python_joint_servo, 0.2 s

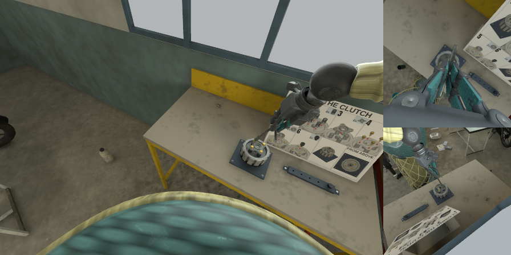R joints 150 54 31 138 -83 -53 -110, 551 -233 283, 25 12 -96, -1 -99 -13, 8. Torso joints 736. Base. Camera 126 11 729, 63 10 -77, 15 -99 0
arm.servo_j([2.620, 0.950, 0.544, 2.405, -1.457, -0.926, -1.917])
arm.gripper.move(0.008)
torso.move(0.736)
base.move(0.000, 0.000, 0.000)

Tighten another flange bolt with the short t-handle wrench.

arm.servo_j([2.614, 0.957, 0.552, 2.404, -1.462, -0.929, -2.024])
arm.gripper.move(0.000)
